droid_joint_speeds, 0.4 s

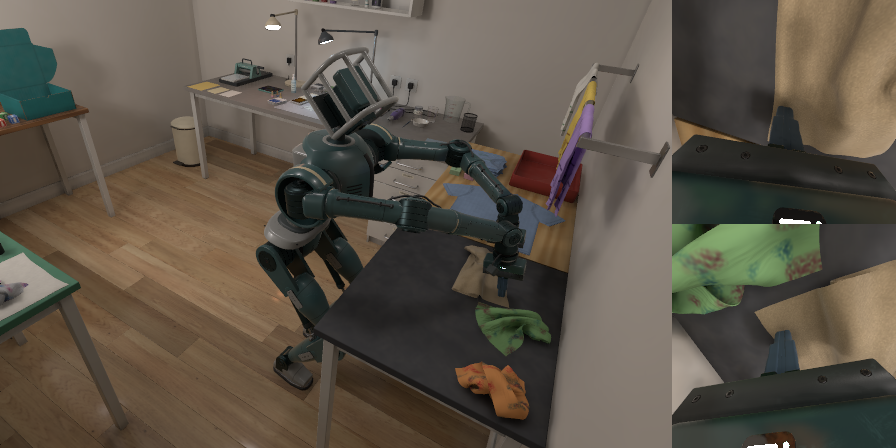R joints 97 -10 -125 40 -65 64 136, 622 24 775, 22 1 -98, -98 1 -22, 0. L joints 91 32 -100 75 85 -72 -46, 597 191 775, 21 0 -98, -98 1 -21, 0. Torso joints 249. Base. Camera 576 -1010 1592, -39 73 -57, 86 50 6

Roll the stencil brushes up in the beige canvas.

[-0.03, -0.02, 0.01, -0.10, 0.01, 0.02, -0.06, 1.00, -0.02, -0.08, 0.02, -0.16, 0.02, 0.00, -0.08, 1.00, 0.000, 0.000, 0.000, 0.000]
